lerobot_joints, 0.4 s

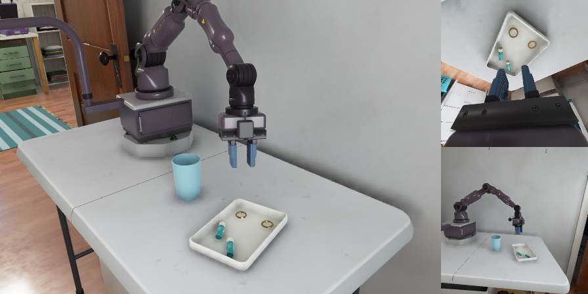R joints -5 52 -11 72 4 47 22, 544 -34 896, 15 -10 -98, 43 90 -3, 28. Camera 1134 -461 1246, -77 49 -40, 54 84 -2
{"j1.pos": -4.7, "j2.pos": 52.2, "j3.pos": -10.8, "j4.pos": 72.2, "j5.pos": 3.7, "j6.pos": 47.4, "j7.pos": 21.6, "grip.pos": 30}

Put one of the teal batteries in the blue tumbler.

{"j1.pos": 2.0, "j2.pos": 69.5, "j3.pos": -11.6, "j4.pos": 51.4, "j5.pos": 5.6, "j6.pos": 47.5, "j7.pos": 23.1, "grip.pos": 30}
